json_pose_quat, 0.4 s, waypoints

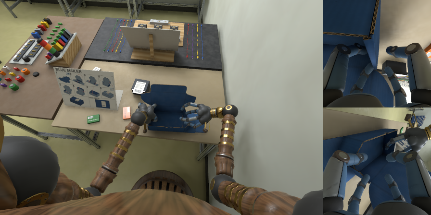R 575 -71 112, 5 84 -54, 66 38 65, 76, tips 0 -49 180, 47 0 179, 0 47 179, -47 1 179. L 599 179 66, 62 -4 -78, -61 61 -51, 49, tips 0 47 179, 47 0 179, 3 -21 170, -47 0 179. Base. Camera 98 10 1019, 49 8 -87, 16 -99 0
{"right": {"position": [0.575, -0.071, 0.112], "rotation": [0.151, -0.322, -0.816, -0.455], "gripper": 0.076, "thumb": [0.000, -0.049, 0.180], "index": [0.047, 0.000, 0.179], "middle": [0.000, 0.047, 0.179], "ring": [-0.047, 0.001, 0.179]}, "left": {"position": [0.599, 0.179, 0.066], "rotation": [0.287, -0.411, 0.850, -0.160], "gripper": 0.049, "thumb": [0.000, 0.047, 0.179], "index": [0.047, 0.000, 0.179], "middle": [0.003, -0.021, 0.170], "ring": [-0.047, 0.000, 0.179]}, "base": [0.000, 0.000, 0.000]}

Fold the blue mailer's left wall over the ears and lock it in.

{"right": {"position": [0.574, -0.070, 0.107], "rotation": [0.147, -0.318, -0.815, -0.462], "gripper": 0.083, "thumb": [0.000, -0.056, 0.181], "ring": [-0.047, -0.001, 0.179]}, "left": {"position": [0.600, 0.180, 0.069], "rotation": [0.302, -0.406, 0.851, -0.141], "gripper": 0.051, "thumb": [0.000, 0.046, 0.179], "middle": [-0.001, -0.027, 0.173], "ring": [-0.047, -0.001, 0.179]}}
